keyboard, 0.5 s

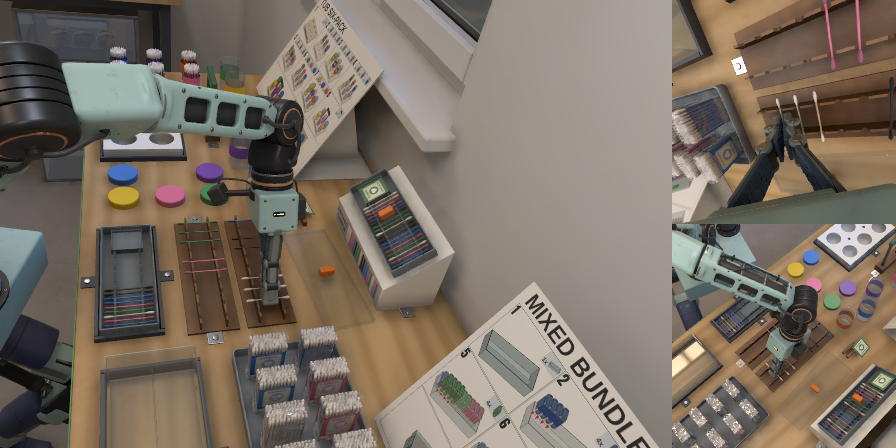R 12 670 629, 11 94 -32, -28 34 90, 1. Camera 701, 11 63 77, 98 -18 0

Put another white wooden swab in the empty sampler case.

> r8 x1
